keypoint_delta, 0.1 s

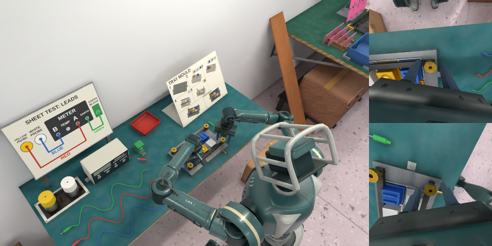R 273 1298 964, 1 100 0, 95 -1 -30, 50. L 90 1297 792, 0 100 -1, -90 0 -43, 50. Base. Camera 1362, 3 77 64, 100 -4 0

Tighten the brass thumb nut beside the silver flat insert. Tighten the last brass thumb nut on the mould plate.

R502473501499500503498501500 L498473498498500504498500503 B500500500
